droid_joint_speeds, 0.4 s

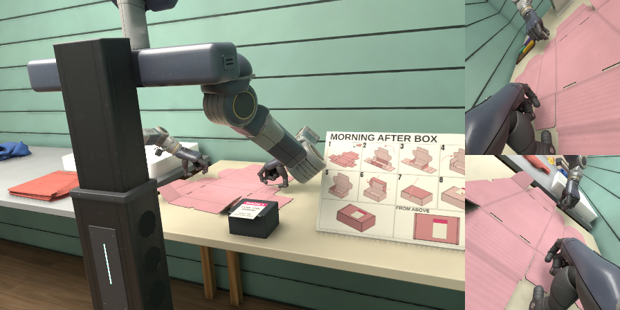R joints 27 52 -54 50 83 -74 -77, 574 -111 22, 1 12 -99, 13 98 12, 28, tips 16 17 107, 16 76 107, 6 44 74, -10 40 66, -21 39 60. L joints 32 61 -55 28 97 -75 -103, 630 248 24, 18 -16 -97, -17 97 -19, 28, tips 16 -17 106, 16 -77 107, 6 -44 74, -10 -40 66, -21 -39 60. Torso joints 568. Base. Camera -767 -640 532, 86 44 -25, 43 -90 -8

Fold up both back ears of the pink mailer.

[-0.03, -0.02, 0.02, -0.08, -0.02, 0.10, 0.02, 0.71, 0.000, 0.000, 0.000, 0.000, 0.000, 0.000, 0.000, 0.000, 0.000, 0.000, 0.000, 0.000, 0.000, 0.000, 0.000, -0.06, -0.07, 0.01, -0.05, 0.14, 0.40, -0.04, 0.71, 0.000, 0.000, 0.000, 0.000, 0.000, 0.000, 0.000, 0.000, 0.000, 0.000, 0.000, 0.000, 0.000, 0.000, 0.000, 0.002, 0.000, 0.000, 0.000]
